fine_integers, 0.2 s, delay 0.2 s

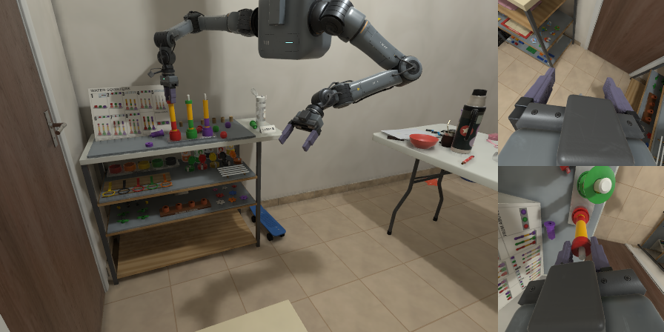R 403 -455 1055, 3 0 -100, -2 100 0, 36. L 357 320 1003, 78 0 -62, 0 -100 0, 94. Base. Camera 1100 876 1326, -63 -66 -41, -73 69 0
40288,-45454,105519,-387,31135,27,3647,35748,32032,100342,-28280,-20,-13661,9400,0,0,0

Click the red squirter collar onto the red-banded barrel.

40008,-45379,105103,-396,31459,10,12,35690,32035,100330,-28288,-14,-13653,9400,-10,-12,1
